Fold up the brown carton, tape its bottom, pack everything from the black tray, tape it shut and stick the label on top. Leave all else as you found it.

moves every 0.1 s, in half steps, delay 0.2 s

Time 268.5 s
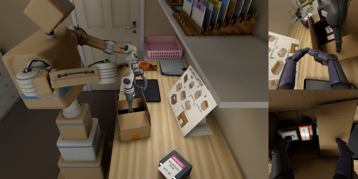C537 R490692449505600501500499600126t500429646i500574645e465597405 L507670472526557422408540499000t500494635i500484647e448635561

Ri500492503 Lt500557515
Ri500492503 Lt500557514
R500498496t500506500i500488502
R498484496t500512500i500484501
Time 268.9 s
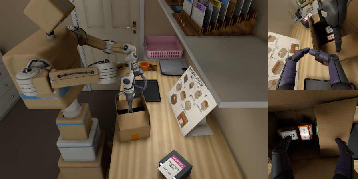C537 R490692449505600501500499600126t500429646i500573645e465597404 L507670472526557422408540499000t500497636i500484647e447635561

R496464494t500511500 Lt500555513
R490432492t500508500i500486501 L472542496
R488404492t500505500i500487500e496426490 L476544496
R486396488504502504500t500504500i500487500e494416478
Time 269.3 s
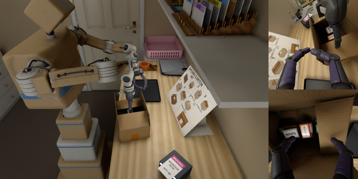C537 R489684448506600500501500600099t500442646i500557646e465592403 L507669472526557422408540499000t500500637i500484647e447634561

R486402486510504508500t500504500i500488500 L476546496
R494426486526510516500t500507500i500488500 L474556496508502510500
R502456490540518526500t500508500i500488500 L472568496512500516500
R498508500492496496500t500509500i500495500 L500498498500500500500
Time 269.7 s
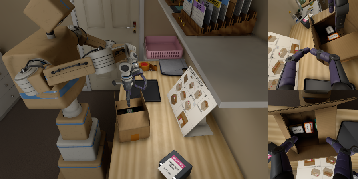C537 R487666446501600509504491600078t500448646i500542647e465579393 L507669472526557422408539498000t500500637i500484647e448634561

Rt500509500i500495500
Rt500508500
Rt500510500i500497500
Rt500502500i500494500 Lt500529502
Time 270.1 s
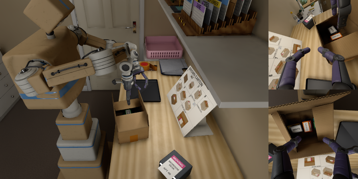C537 R487667447503600505503495600059t500459646i500535647e465580396 L509666472527556421408540497022t500522647i500484647e448633561

Rt500505499i500489498 L484524496t500527503
R496496498t500506498i500487497 Lt500526503
R496490498t500504500i500495499 L486520496t500524503
R498484496502502498500t500497500i500508501 L488514496t500523503
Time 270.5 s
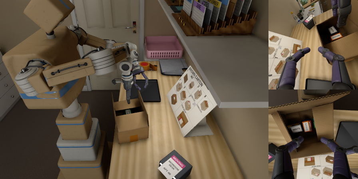C537 R487667447503600505503495600042t500467645i500525645e465579396 L509666472527556422408540497022t500522647i500484647e448633561

R504476488504504498500t500493501i500515502 L490504496t500521503
R510476476510508496500 L492494498t500519502
R526488452522520490500 L494488498t500513501
R540504426534532486500 L496486502504498498500t500505500
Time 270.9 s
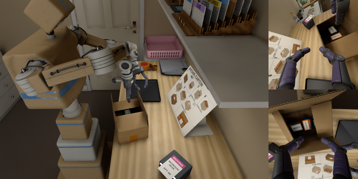C537 R489663445505600509506491599056t500462646i500535646e465578391 L508665473526557422408539498031t500532649i500484647e449633561

R542518406542538486500e477548332 L492500510510494498500t500496500
R534530394548544488500e453566324 L484518522514492500500t500492499
R516540392550544498500e429574334 L474538530518490502500t500490499
R502548390550544508500e411582352 L468550536520488502500t500491499
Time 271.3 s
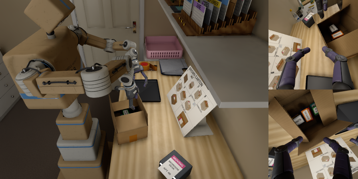C537 R497666428520592533529463588060t500461646i500537646e460586358 L507666475529562427408539497030t500531649i500484647e448632563

R490556400550540516500e406576384 L462558534516486504500t500494499
R484564408552538524500 L458556530512482506500t500494499
R484564424552534530500 L454552522506482510500t500496499
R484568436552532536500 L450552516500482512500t500497499
